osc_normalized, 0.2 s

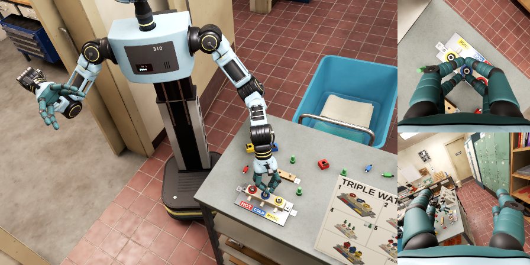R 475 -215 1408, 65 75 -7, 69 -63 -35, 112, tips 19 -66 131, 19 66 131, -19 66 131, -19 -66 131. L 552 415 990, 42 8 -91, 18 -98 0, 0, tips 19 8 129, 19 -6 129, -19 -10 130, -19 10 130. Base. Camera 1210 337 2080, -65 -13 -75, -3 99 -15

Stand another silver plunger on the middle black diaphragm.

[-0.001, -0.003, 0.000, 0.000, 0.000, 0.000, -1.00, 0.000, 0.000, 0.000, 0.000, 0.000, 0.000, 0.000, 0.000, 0.000, 0.000, 0.000, 0.000, 0.016, -0.012, -0.024, 0.000, 0.000, 0.000, 1.00, 0.000, 0.004, -0.001, 0.000, 0.000, 0.001, 0.000, 0.002, -0.001, 0.000, -0.001, -0.001, 0.000, 0.000, 0.000]
